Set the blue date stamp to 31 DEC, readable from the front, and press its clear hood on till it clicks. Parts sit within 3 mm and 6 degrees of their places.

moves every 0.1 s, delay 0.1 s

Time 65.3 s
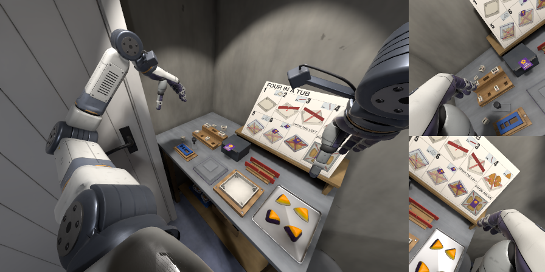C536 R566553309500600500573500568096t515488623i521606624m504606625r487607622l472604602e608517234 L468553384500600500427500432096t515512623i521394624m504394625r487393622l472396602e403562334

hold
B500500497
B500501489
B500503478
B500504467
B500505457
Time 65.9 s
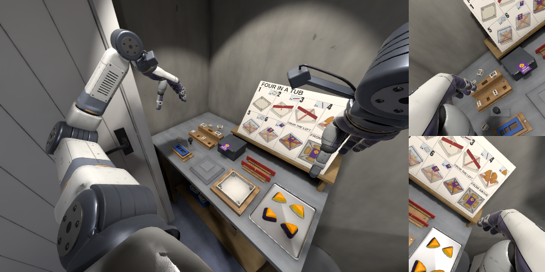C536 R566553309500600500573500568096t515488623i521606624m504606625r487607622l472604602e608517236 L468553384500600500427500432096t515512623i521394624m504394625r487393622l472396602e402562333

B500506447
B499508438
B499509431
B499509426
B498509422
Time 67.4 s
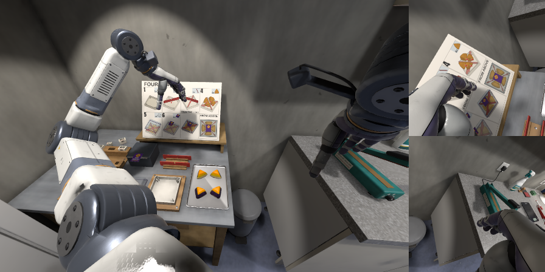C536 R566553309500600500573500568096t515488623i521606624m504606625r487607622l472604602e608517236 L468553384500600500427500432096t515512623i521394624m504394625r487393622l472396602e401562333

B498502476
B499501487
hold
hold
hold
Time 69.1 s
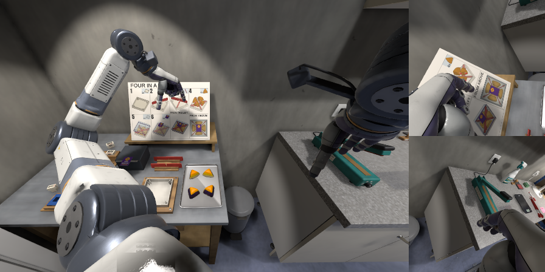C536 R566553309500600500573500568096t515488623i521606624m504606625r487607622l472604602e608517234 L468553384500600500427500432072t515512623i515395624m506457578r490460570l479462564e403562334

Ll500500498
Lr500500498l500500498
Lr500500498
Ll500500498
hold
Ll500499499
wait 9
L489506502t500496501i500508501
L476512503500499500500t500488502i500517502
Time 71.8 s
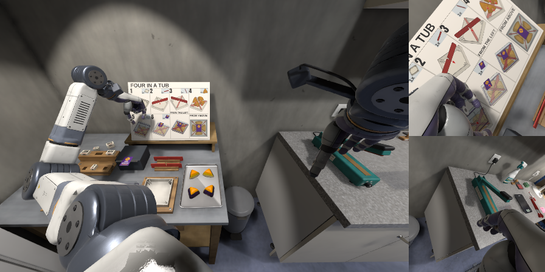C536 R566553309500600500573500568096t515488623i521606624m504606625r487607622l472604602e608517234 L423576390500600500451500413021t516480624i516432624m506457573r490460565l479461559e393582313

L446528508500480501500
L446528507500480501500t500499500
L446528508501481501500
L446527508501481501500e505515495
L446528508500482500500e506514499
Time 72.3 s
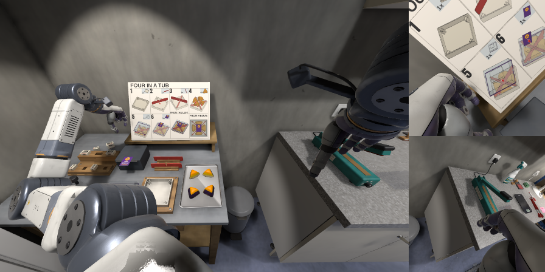C536 R566553309500600500573500568096t515488623i521606624m504606625r487607622l472604602e608517234 L396590394500600500482500402028t515483624i515424625m506457574r490460566l479461560e391587304

L447528508500482500500
L446528508500484501500
L446528508501485501500
L446528508501488501500
L447528508500489501500
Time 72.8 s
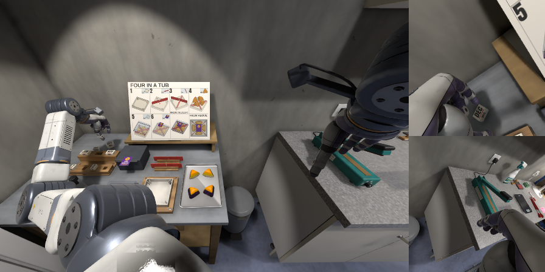C536 R566553309500600500573500568096t515488623i521606624m504606625r487607622l472604602e608517234 L370604397501600500510500401027t515483624i515424625m506457574r490460566l479461560e393591304

L450527508500492501500
L455526508500495501500
L467523506501498501500
L480518504501499501500
L491510503
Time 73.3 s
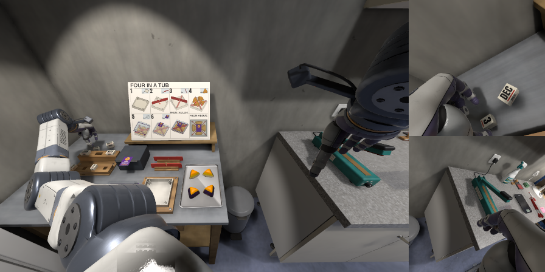C536 R566553309500600500573500568096t515488623i521606624m504606625r487607622l472604602e608517234 L347617400500600499522499403027t515483624i515424625m506457574r490460566l479461560e394586311

L497503502
hold
hold
hold
L501509499t500495500i500504500
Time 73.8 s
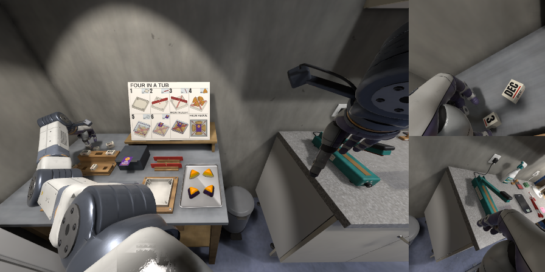C536 R566553309500600500573500568096t515488623i521606624m504606625r487607622l472604602e608517234 L344620401500600500523500403027t515483624i515424625m506457574r490460566l479461560e394586312

L501519499500500499500
L501523499t500495500i500504500
L501519500t500496500i500504500
L500512499t499496500
Lt499496500i499504500
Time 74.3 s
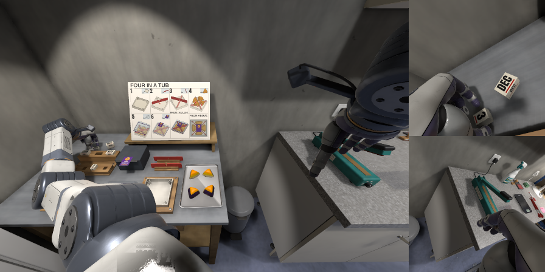C536 R566553309500600500573500568096t515488623i521606624m504606625r487607622l472604602e608517234 L345628401501600500523500403019t516476624i516429625m506457574r490460566l479461560e395589311

Lt500496500i500504500
Lt500496500i500504500
Lt500496500i500504500
Lt500496500i500504500
Lt500496500i500504500
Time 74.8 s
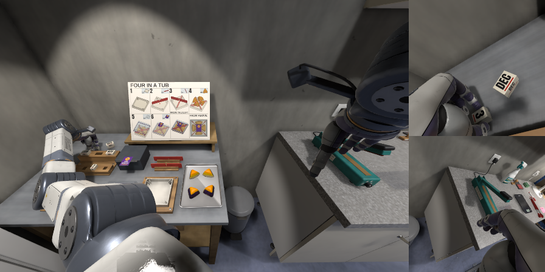C536 R566553309500600500573500568096t515488623i521606624m504606625r487607622l472604602e608517234 L345628401501600500523500403011t515471624i515434625m506457574r490460566l479461560e395589311

Lt500496500i500505500
Lt500495500i500505500
L500498500t500497499i500503499
L500489500t501490497i502509497m500500498r500500498l500500498
L500477499500499500500t502484494i503515494m500500497r500500497
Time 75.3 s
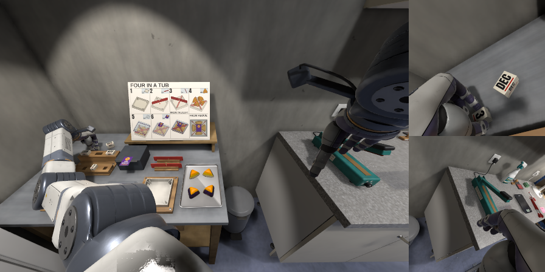C536 R566553309500600500573500568096t515488623i521606624m504606625r487607622l472604602e608517234 L345628400501600500523500403006t515468625i515438626m506457574r490460566l479461560e395589311

L501464493501495500500t502483494i503516494m500500497l501500497
L502459483500491500500t501483494i502517494m500500497r500500497
L503463468500485500500m500500497r500500497l501499497
L505473456500479500500m500500497e492513458
L505486447500473500500m500500497r500500497l500500498
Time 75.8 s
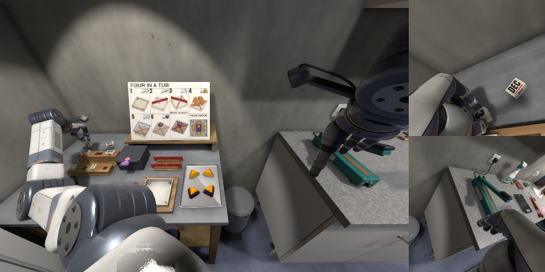C536 R566553309500600500573500568096t515488623i521606624m504606625r487607622l472604602e608517234 L346611392500600501537501407004t515466624i515439625m506456569r490460561l479460556e392589305

L506494445499470500500m500500497l500500498
L506500445499467499500m500500497r500500497l500500498
L506501445500465499500
L506502445500464499500t502483494m500500497r499499498l500499498
L506502444499464499500
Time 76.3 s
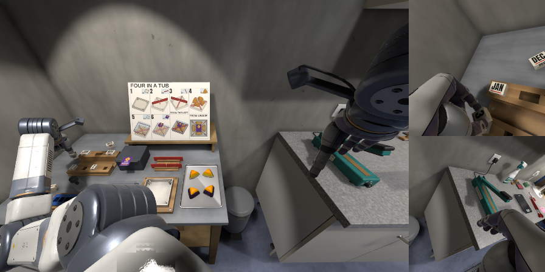C536 R566554309500600500573500568096t515488623i521606624m504606625r487607622l472604602e608517234 L349609365500600501579501439004t515466624i515439625m506456565r491460558l479460553e393599284

L506501444499466499500
L505502444499468500500m500499499r500499499l500499499
L505504444499472500500
L506507445499477499500
L505516452499483499500r500498499
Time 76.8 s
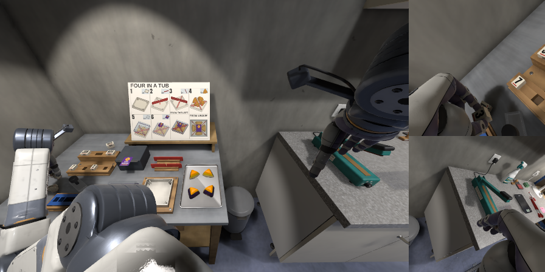C536 R566554309500600500573500568096t515488623i521606624m504606625r487607622l472604602e608517234 L351609338499600501599501488004t515466624i515439625m507455563r490458556l478458551e398607271

L504524463499490499500
L502527479499495499500e514511479
L501523492
L500514499
hold
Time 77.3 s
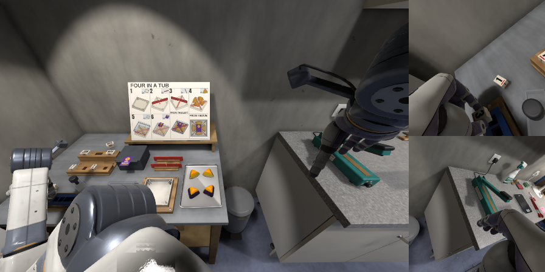C536 R566553309500600500573500568096t515488623i521606624m504606625r487607622l472604602e608517235 L353619325500600501600500501004t515466624i515439625m507455563r490457556l478458551e406613260

hold
hold
L501500501
L501501501
L501503502500499501500
L500505501
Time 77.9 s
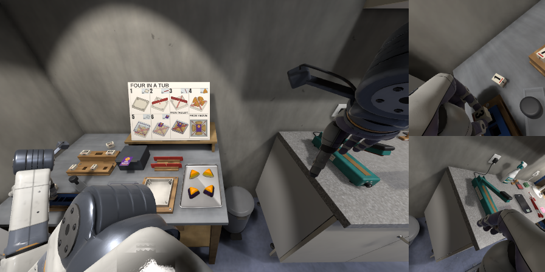C536 R566553309500600500573500568096t515488623i521606624m504606625r487607622l472604602e608517234 L353620326500600500600500501004t515466624i515439625m507455563r490457556l478458551e406614260

L500506500
L500506499
L500507500
L500507500
L500507500
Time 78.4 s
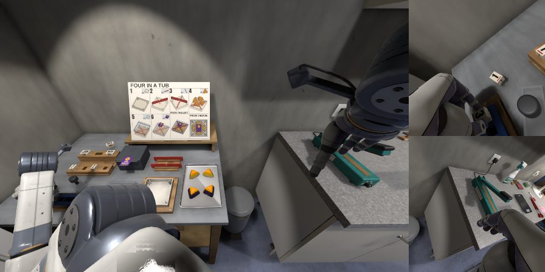C536 R566553309500600500573500568096t515488623i521606624m504606625r487607622l472604602e608517234 L353623326499600500600501502004t515466624i515439625m507455563r490457556l478458551e408615259

L500506500
L500506500
L500506500
L500506500
hold
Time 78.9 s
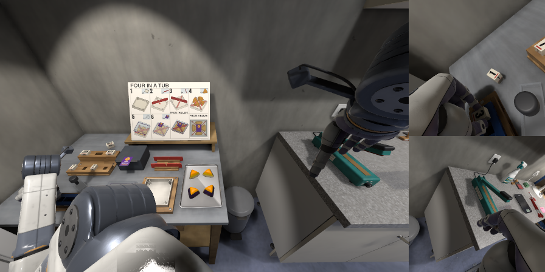C536 R566553309500600500573500568096t515488623i521606624m504606625r487607622l472604602e608517234 L353626326499600500600501502004t515466624i515439625m507455563r490457556l478458551e409616259

hold
L500500500t502486495i502514495
L500499500t501494498i501506498
Lt500501500i500499500
L500497500t500503500i500497500
L499489501t500504500i500496500
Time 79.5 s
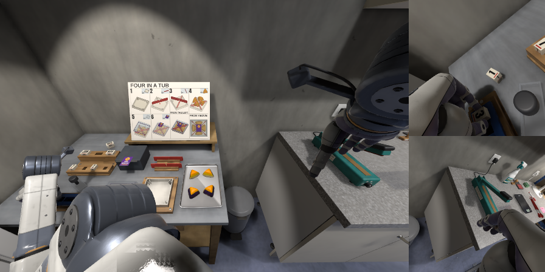C536 R566553309500600500573500568096t515488623i521606624m504606625r487607622l472604602e608517234 L353626326499600500600501502006t515467624i515438625m507455563r490457556l478458551e409616259

L495481504500497500500t500511500i500491500m500501504r500502504l500501503
L484481513500489500500t500509500i500493500m500501506
L472487522500480499500t500506500m500500506r500502507l501502506
L467494528499476499500m500500506r500500504l500501503
L469500527499477499500m500500506r500500504l500500503
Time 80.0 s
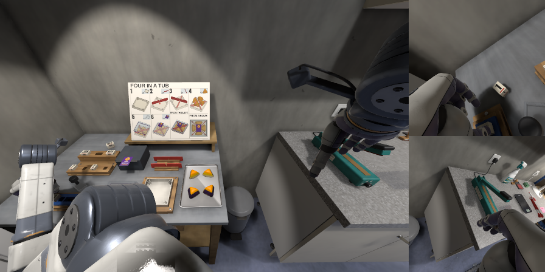C536 R566553309500600500573500568096t515488623i521606624m504606625r487607622l472604602e608517235 L347620330499600500599501515020t515477624i515429625m507456568r490459560l478460554e403612268

L476504520500484500500l500500502e489486532
L485506512r500500502
L493504504500498501500r500500502
L498502502l500500501
Lr500501501
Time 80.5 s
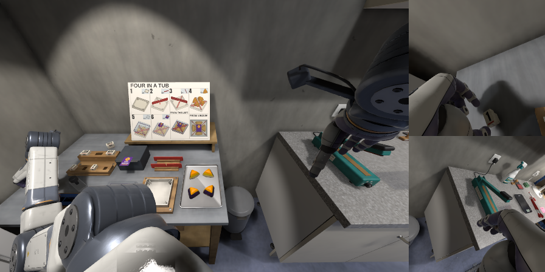C536 R566554309500600500573500568096t515488623i521606624m504606625r487607622l472604602e608517235 L337621339500600500593500538021t515478624i515428625m507456574r490459565l478460558e398607282

hold
Ll501501501
L500502500t500502500i499498500
L499506501500499500500
L499511501i500499500
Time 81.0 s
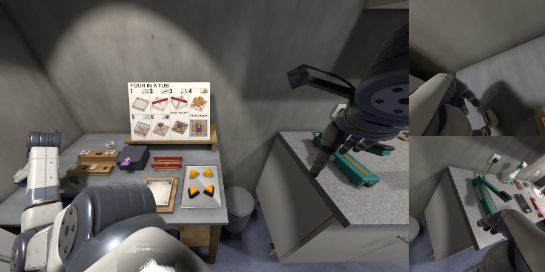C536 R566554309500600500573500568096t515488623i521606624m504606625r487607622l472604602e608517235 L337622339500600500593500538022t515479624i515427625m507456574r490460566l479461560e398607282

L500515501
L500515500501500500500
L500513500
L500508500
L500504500
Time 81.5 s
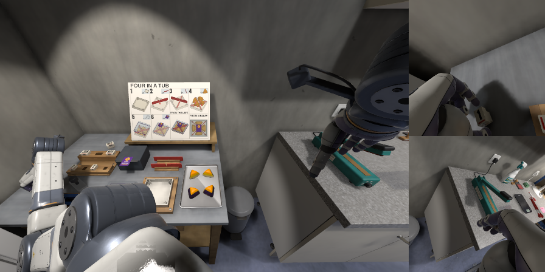C536 R566554309500600500573500568096t515488623i521606624m504606625r487607622l472604602e608517235 L337628339500600501592500538023t515480624i515427625m507456574r490460566l479461560e400610282

hold
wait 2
L500500500499500500500t501495500i500504500
hold
L500500500i500504500
Lt500496500i500504500
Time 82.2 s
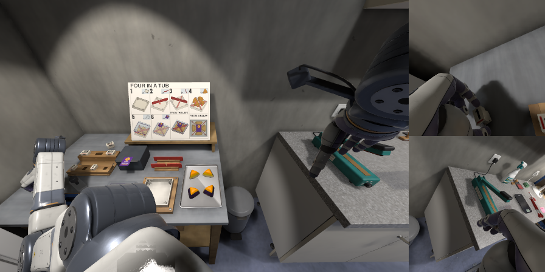C536 R566554309500600500573500568096t515488623i521606624m504606625r487607622l472604602e608517234 L337629339500600500592500538018t515476624i515430625m507456574r490460566l479461560e400610282

Li500504500
Lt500497500i500504500
Lt500497500i500505500
Lt500499500i500502500
Lt500492498i501508498m500500498r500500498l500500499
L501498500500501500500t501486496i502514495m500500497r500500497l500500497
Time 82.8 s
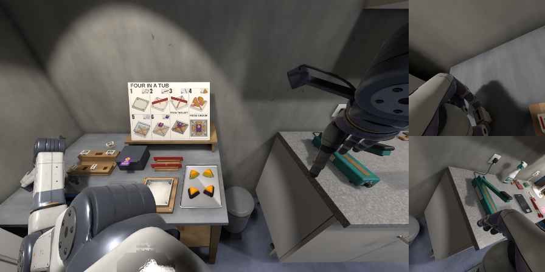C536 R566554309500600500573500568096t515488623i521606624m504606625r487607622l472604602e608517234 L337629339500600500592500538013t515473624i515434626m507456574r490460566l479461560e400610282

L501488500500504500500t501484495i502516495m500500497l501500497
L502476499500509500500t501483495i502516495m500500497r500500497
L503470497500520500500m500500497r500500497l501499497
L506472495500531500500m500500497e494493472
L509478494500538500500m500500497r500500497l500500498e497495465
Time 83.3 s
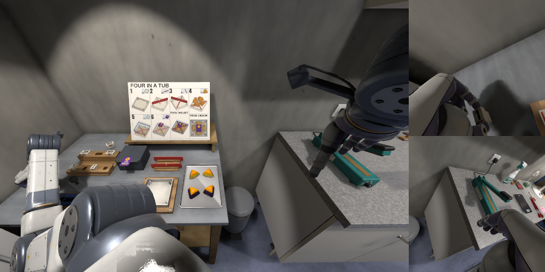C536 R566554309500600500573500568096t515488623i521606624m504606625r487607622l472604602e608517234 L338621339500600500597500526011t515471624i515436625m507456570r490460562l479461556e399608279

L511482493500540500500m500500497r500500497l500500498
L512486492500540500500
L513490491500540500500m500500497r499499498l500499498
L514494491500540499500
L515496491500539499500
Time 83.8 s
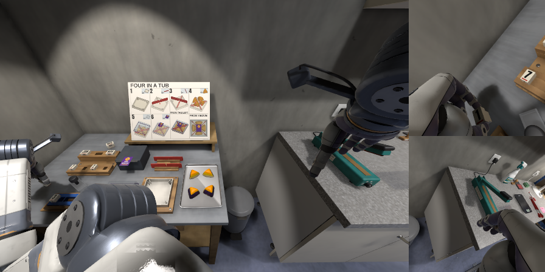C536 R566553309500600500573500568096t515488623i521606624m504606625r487607622l472604602e608517234 L343613335499600499592500461011t515471624i515436625m507456565r490460558l479460553e399606263

L515498490500539500500m500499498r500499499l500499499
L516500490501539500500
L516502489501540499500
L518504489500540499500r500498499e503498488
L519508487500538500500e506507499
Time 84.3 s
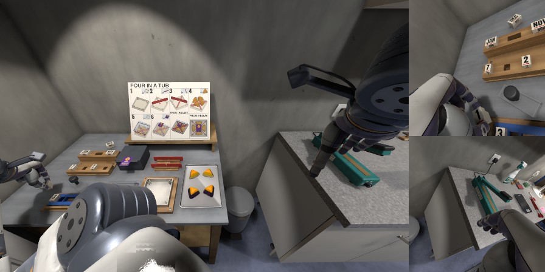C536 R566553309500600500573500568096t515488623i521606624m504606625r487607622l472604602e608517234 L351612331500600500548500412011t515471624i515436625m507455562r490459557l478459551e401604251

L519513488500534500500e509512502
L514519491500523500500
L508521495500513500500
L503515498
hold
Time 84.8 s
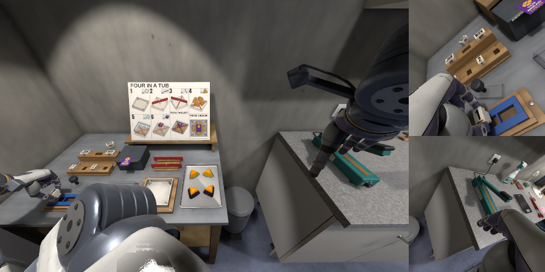C536 R566553309500600500573500568096t515488623i521606624m504606625r487607622l472604602e608517234 L358619326499600500502500400011t515471624i515436625m507455562r490457556l478459551e405608250

hold
L500500500
hold
L500501500499500499500
L500502500499499498500
L500503500500499497500
L500504500
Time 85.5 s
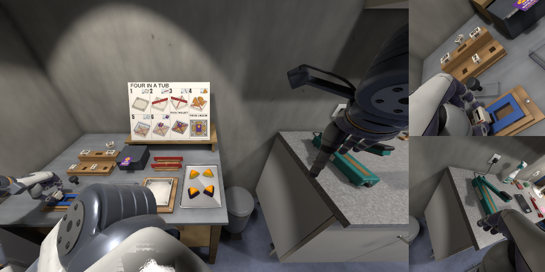C536 R566553309500600500573500568096t515488623i521606624m504606625r487607622l472604602e608517234 L358621326500600499501499400011t515471624i515436625m507455562r490457556l478459551e405609250

L500505500
L500506500
L500507500
L500507500
L500507500
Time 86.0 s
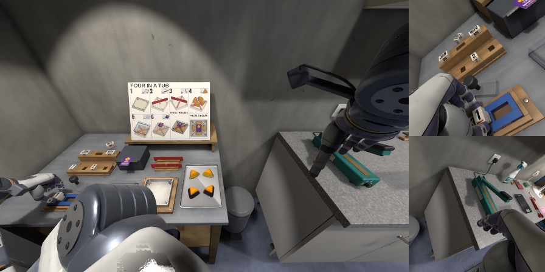C536 R566553309500600500573500568096t515488623i521606624m504606625r487607622l472604602e608517234 L359623326502600500502500400011t515471624i515436625m507455562r490457556l478459551e406610250

L500506500
L500506500
L500506500
L500505500
hold
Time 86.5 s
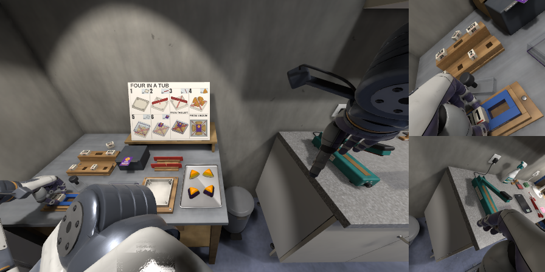C536 R566553309500600500573500568096t515488623i521606624m504606625r487607622l472604602e608517234 L359626326502600500502500400011t515471624i515436625m507455562r490457556l478459551e407611250

L500501500
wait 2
L500500500t501491498i501508498
L500499500t501500500i500501500
Lt500502500i500498500
L500497501t500504500i500496500
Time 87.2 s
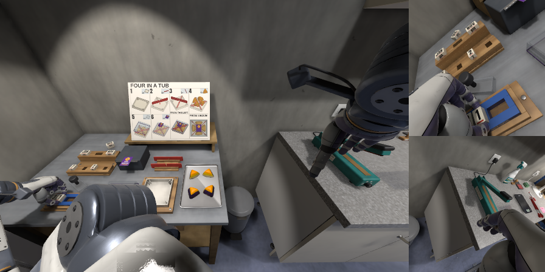C536 R566553309500600500573500568096t515488623i521606624m504606625r487607622l472604602e608517234 L359627326502600500502500400013t515472624i515435625m507455562r490457556l478459551e408611250

L500487501t500510500i500489500m500501503r500501502l500501501
L500476503t500511500i500489500m500501506r500503503l501503503
L500470516500498500500t500508500r500502506l500502505
L500472531500496500500t500503500i500498500m499500506r500501504l500501503
L501481546499494500500m499500506l500500502e482492532
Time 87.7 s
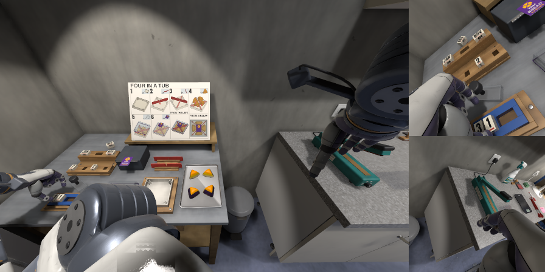C536 R566553309500600500573500568096t515488623i521606624m504606625r487607622l472604602e608517235 L358618330502600500503500400029t515484624i515423625m507456568r490460560l478461555e404608252

L501491553499491501500r500500502l501500502e486496537
L501497557500487501500m500500503
L501499557501485501500r500500502
L501500557501484501500r500500502l500500502
L501500557500483501500r500500502
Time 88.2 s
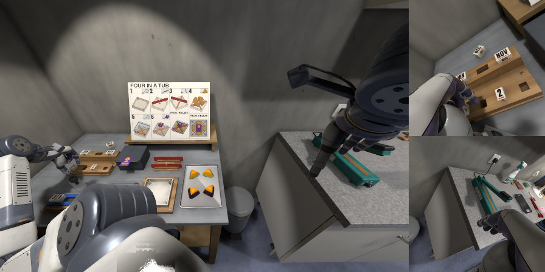C536 R566553309500600500573500568096t515488623i521606624m504606625r487607622l472604602e608517234 L359614356502600500522499402029t515484624i515423625m506456574r490460563l479461557e397605269

L501500558500482501500r500500502
L501500558500482501500l500500501
L501500558500483501500
L501500557500484501500
L501500557501486501500
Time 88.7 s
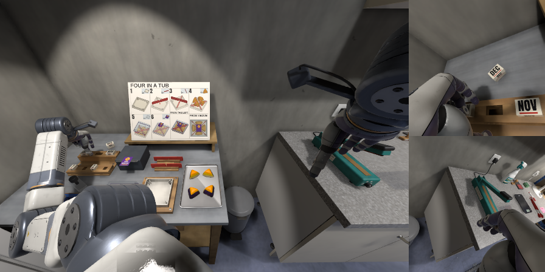C536 R566553309500600500573500568096t515488623i521606624m504606625r487607622l472604602e608517234 L359614384501600499549499413029t515484624i515423625m506456574r490460566l478461559e395601290

L501502556501488501500
L501508552500492501500
L501513545500494501500
L500518529
L500519513
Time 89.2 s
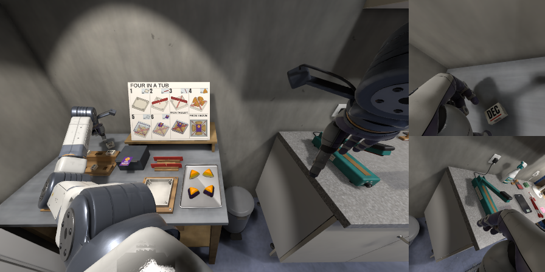C536 R566553309500600500573500568096t515488623i521606624m504606625r487607622l472604602e608517234 L359617409500600499562499422029t515484624i515423625m506456574r490460566l478461559e397592312

L500514502
hold
hold
L500501500
hold
L500505500t500495500i500505500
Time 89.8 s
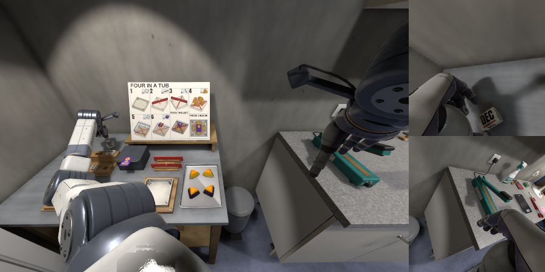C536 R566553309500600500573500568096t515488623i521606624m504606625r487607622l472604602e608517235 L360621411500600500563500422029t515484624i515423625m506456574r490460566l478461559e399592315

L500512500500500499500
L500518499t500495500i500505500
L500519500t500496500i500505500
L500514500t500496500i500505500
Lt500496500i500505500
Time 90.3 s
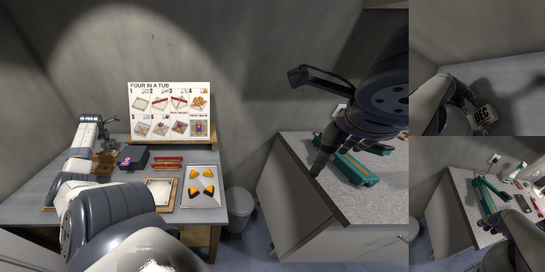C536 R566553309500600500573500568096t515488623i521606624m504606625r487607622l472604602e608517234 L360627410500600500563499422021t515478624i515429626m506456574r490460566l478461559e399594314

Lt500496500i500505500
Lt500496500i500506500
Lt500496500i500506500
Lt499500500i500502500
Lt500494499i501507498
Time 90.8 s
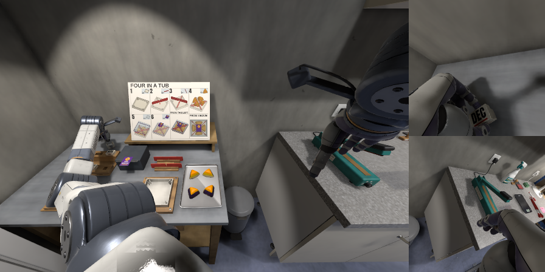C536 R566553309500600500573500568096t515488623i521606624m504606625r487607622l472604602e608517234 L360629411500600500563499422013t515474625i515435626m506456574r490460566l478461559e400595314

Lt501487496i502513495m500500497r500500497l501499498
L500494500t502482495i503517494
L500481499m500500497r500500497l501499497
L500467494500501500500t501482495m500500497r500500497e493490497
L501457485500503500500t502482495m500500497l500500498e490491490
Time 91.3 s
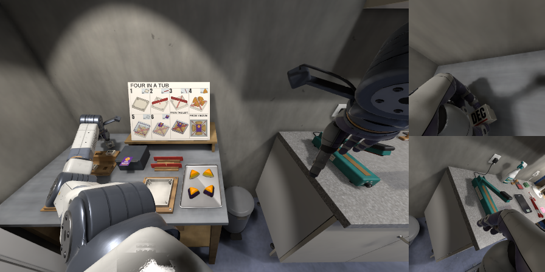C536 R566553309500600500573500568096t515488623i521606624m504606625r487607622l472604602e608517234 L360627410501600500563499422011t515473624i516437625m506456571r490459563l479460558e399594314

L502458471500506500500m500500497r500500497l500500498
L503469456500509500500
L504484445500512500500m500500497r500500497l500499498
L504494440500514500500
L504499439499516500500m500500497r500499498l500499498
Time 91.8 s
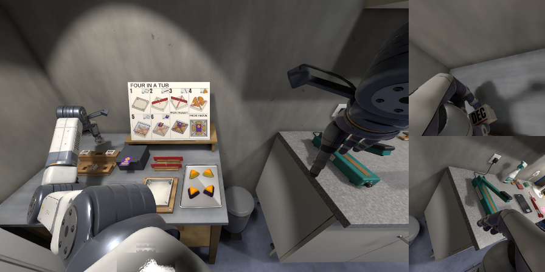C536 R566553309500600500573500568096t515488623i521606624m504606625r487607622l472604602e608517234 L361609395500600500553500415011t515473624i516437625m506456567r490460559l479460554e395596302

L504501438499517499500
L505501438499518499500m500499498r499499499l500499498
L505501438500518499500
L504501439500518500500t503482495m500499499r499499499
L504501439499517500500
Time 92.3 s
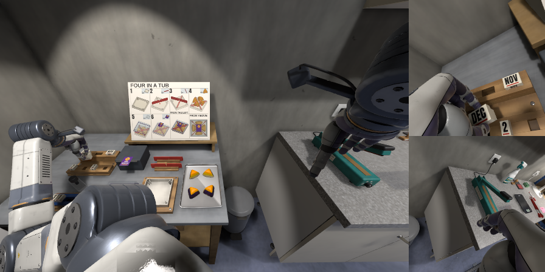C536 R566553309500600500573500568096t515488623i521606624m504606625r487607622l472604602e608517234 L363609365500600500528500404012t515473624i516437625m506455563r490459557l478458551e396604279

L504502439499515499500
L505503439499513499500
L504510443500510499500
L504519450500507499500
L503526464500504499500
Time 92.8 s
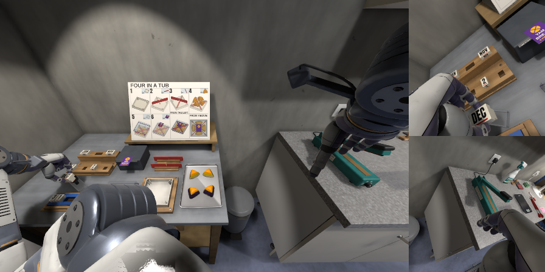C536 R566553309500600500573500568096t515488623i521606624m504606625r487607622l472604602e608517235 L365610335499600500504500400012t516472624i516437625m506455563r490458556l478458551e402608257

L502526482
L501520495
L500511500
hold
L500500500499500500500
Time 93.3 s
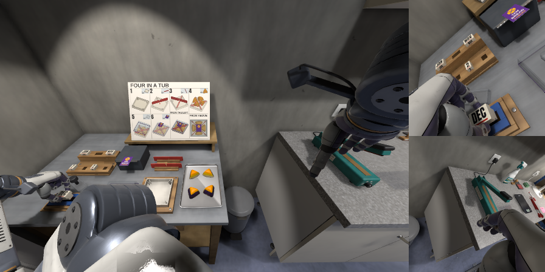C536 R566553309500600500573500568096t515488623i521606624m504606625r487607622l472604602e608517234 L366620326500600500501500400012t516472624i516437625m506455563r490458556l478458551e409613250

L500500500
hold
L500501501499499501500
L500502501498498502500
L500504501
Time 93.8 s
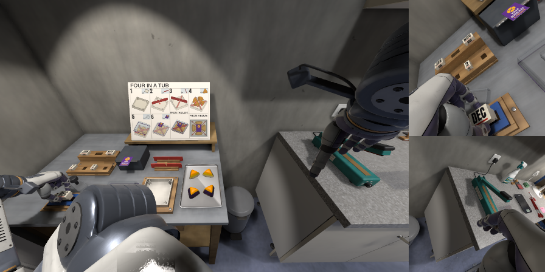C536 R566553309500600500573500568096t515488623i521606624m504606625r487607622l472604602e608517234 L366620326500600499501499400012t516472624i516437625m506455563r490458556l478458551e409613250

L500505500499499500500
L500506500
L500507500
L500507500
L500506500
